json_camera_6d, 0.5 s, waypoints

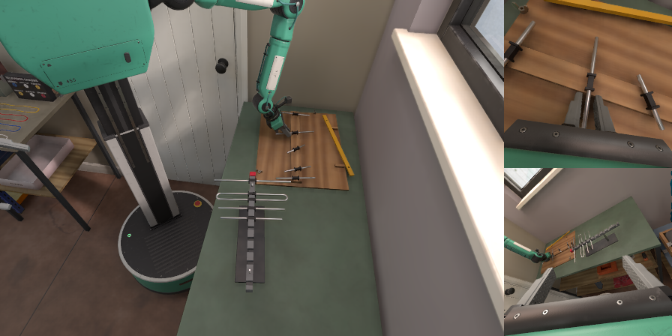R -476 16 560, 87 21 45, -8 95 -29, 110. L 164 -164 1297, 58 50 65, 9 75 -66, 20. Base. Camera 908, 1 -65 -76
{"right": {"position": [-0.476, 0.016, 0.560], "rotation": [0.489, -0.217, -0.845, -0.078, 0.954, -0.290], "gripper": 0.110}, "left": {"position": [0.164, -0.164, 1.297], "rotation": [0.811, -0.436, -0.391, 0.087, 0.749, -0.657], "gripper": 0.020}, "base": [0.000, 0.000, 0.000]}

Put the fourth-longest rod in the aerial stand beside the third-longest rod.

{"right": {"position": [-0.476, 0.016, 0.560], "rotation": [0.488, -0.218, -0.845, -0.078, 0.954, -0.291], "gripper": 0.110}, "left": {"position": [0.165, -0.163, 1.298], "rotation": [0.811, -0.432, -0.395, 0.087, 0.755, -0.650], "gripper": 0.000}, "base": [0.000, 0.000, 0.000]}
